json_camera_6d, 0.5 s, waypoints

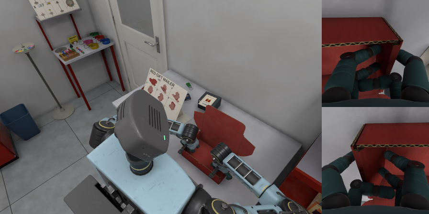R 314 318 988, 29 58 77, -68 -44 59, 45, tips 19 -38 131, 19 23 131, -19 14 130, -19 20 82. L 168 224 1108, 14 47 87, -72 -56 42, 5, tips 18 23 131, 19 3 126, -19 2 124, -19 -18 83. Base. Camera 991, -8 -71 -70
{"right": {"position": [0.314, 0.318, 0.988], "rotation": [-0.677, 0.687, -0.264, -0.678, -0.442, 0.587], "gripper": 0.045, "thumb": [0.019, -0.038, 0.131], "index": [0.019, 0.023, 0.131], "middle": [-0.019, 0.014, 0.130], "ring": [-0.019, 0.020, 0.082]}, "left": {"position": [0.168, 0.224, 1.108], "rotation": [-0.684, 0.683, -0.256, -0.716, -0.561, 0.416], "gripper": 0.005, "thumb": [0.018, 0.023, 0.131], "index": [0.019, 0.003, 0.126], "middle": [-0.019, 0.002, 0.124], "ring": [-0.019, -0.018, 0.083]}, "base": [0.000, 0.000, 0.000]}

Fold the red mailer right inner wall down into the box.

{"right": {"position": [0.316, 0.321, 0.989], "rotation": [-0.681, 0.681, -0.269, -0.669, -0.428, 0.608], "gripper": 0.045, "thumb": [0.019, -0.038, 0.131], "index": [0.019, 0.023, 0.131], "middle": [-0.019, 0.010, 0.130], "ring": [-0.019, 0.024, 0.084]}, "left": {"position": [0.168, 0.231, 1.116], "rotation": [-0.682, 0.680, -0.269, -0.718, -0.552, 0.424], "gripper": 0.000, "thumb": [0.018, 0.015, 0.130], "index": [0.019, 0.005, 0.124], "middle": [-0.019, 0.005, 0.123], "ring": [-0.019, -0.019, 0.083]}, "base": [0.000, 0.000, -0.001]}
